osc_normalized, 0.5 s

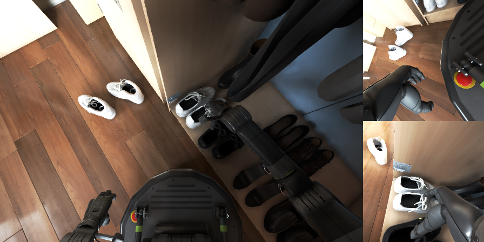R 499 -131 176, -19 9 -98, 98 12 -17, 95, tips 15 -8 124, 21 102 125, 4 102 125, -12 103 122, -28 101 104. L 113 287 170, -33 12 -94, -94 1 33, 63, tips 15 -8 124, 21 -86 125, 4 -86 125, -13 -86 122, -27 -88 110. Base. Head 0 46. Camera 313 0 869, 23 0 -97, 0 -100 0

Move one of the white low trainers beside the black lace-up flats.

[0.220, -0.059, -0.244, 0.217, 0.096, 0.417, -0.98, 0.000, 0.000, 0.000, 0.000, 0.000, 0.000, 0.000, 0.000, 0.000, 0.000, 0.000, 0.000, 0.000, 0.000, 0.000, 0.002, 0.000, 0.000, 0.000, 0.000, 0.000, -0.32, 0.000, 0.000, 0.000, 0.000, 0.000, 0.000, 0.000, 0.000, 0.000, 0.000, 0.000, 0.000, 0.000, 0.000, 0.000, 0.000, 0.000, 0.000, 0.000, 0.000]
